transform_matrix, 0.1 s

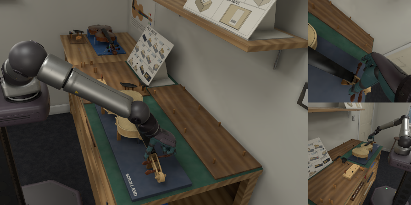R 519 -392 92, -4 0 -100, 100 -7 -4, 71, tips 15 -12 123, 15 104 124, 6 44 74, -10 40 66, -21 39 59. Base. Camera 159 -1068 775, 36 78 -52, 92 -37 8
matrix: 0.068 0.997 -0.040 0.519 0.998 -0.068 0.003 -0.392 0.001 -0.041 -0.999 0.092; gripper: 0.071; thumb: 0.015 -0.012 0.123; index: 0.015 0.104 0.124; middle: 0.006 0.044 0.074; ring: -0.010 0.040 0.066; little: -0.021 0.039 0.059
base: 0.000 0.000 0.000

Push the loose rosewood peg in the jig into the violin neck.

matrix: 0.078 0.996 -0.047 0.519 0.997 -0.078 0.003 -0.392 -0.001 -0.047 -0.999 0.087; gripper: 0.070; thumb: 0.015 -0.012 0.124; index: 0.016 0.106 0.124; middle: 0.006 0.044 0.075; ring: -0.010 0.041 0.065
